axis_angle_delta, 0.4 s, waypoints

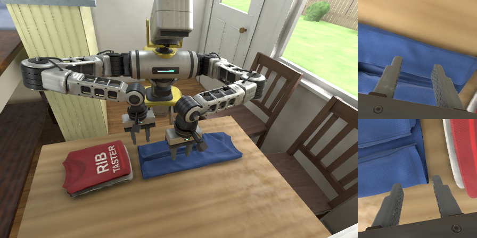R 337 -124 852, 3 4 -100, 13 -99 -4, 41. L 449 9 877, -4 -1 -100, 17 -99 0, 42. Base. Camera 857 -126 1395, -74 21 -64, 20 98 9

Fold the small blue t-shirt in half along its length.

right position: 0.0 -0.1 -2.3; rotation: 1.00 0.04 -0.01 1.0
left position: 0.0 -12.0 -4.9; rotation: 0.80 0.09 -0.60 3.8
base: 0.0 0.0 0.0
